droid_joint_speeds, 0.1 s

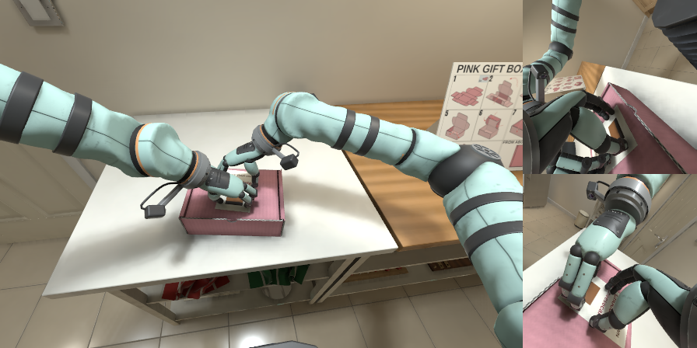R joints 79 47 -58 100 117 -71 10, 477 -11 947, -15 9 -98, 25 97 5, 48, tips 12 6 104, 18 66 105, 3 66 105. L joints 133 47 -127 117 -11 9 91, 436 1 946, 26 -8 -96, 18 98 -4, 44, tips 11 -10 104, 18 -67 105, 3 -67 105. Torso joints 203. Base. Head -8 38. Camera 169 -13 1323, 66 -11 -74, -14 -99 2

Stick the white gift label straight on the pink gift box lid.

[0.04, 0.01, 0.01, 0.03, 0.02, -0.02, 0.04, 0.55, 0.000, 0.000, 0.000, 0.000, -0.021, 0.000, 0.000, -0.019, -0.001, 0.00, 0.00, 0.00, 0.01, 0.00, -0.01, 0.00, 0.47, 0.000, 0.000, 0.000, 0.000, 0.000, 0.000, 0.000, 0.000, 0.000, 0.001, 0.000, 0.000, 0.00, 0.00, 0.00]
